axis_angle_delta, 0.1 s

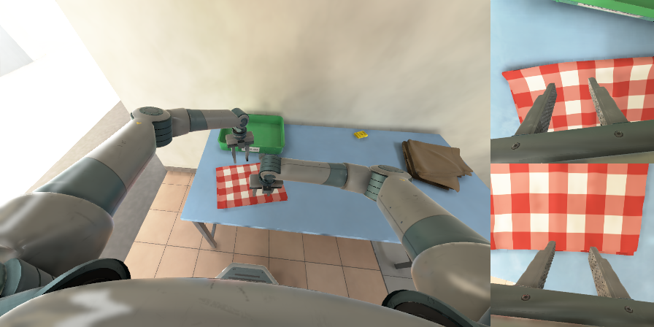R 498 -37 79, 13 5 -99, 13 -99 -3, 57. L 691 80 85, -6 -2 -100, 30 -95 0, 55. Base. Head 5 52. Camera 132 6 779, 61 5 -79, 9 -100 0

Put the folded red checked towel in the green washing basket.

right position: -0.2 1.6 -0.9; rotation: -0.19 0.17 0.97 5.6
left position: 1.4 -0.9 -1.2; rotation: 0.13 -0.99 0.05 0.3
base: 0.0 0.0 0.0
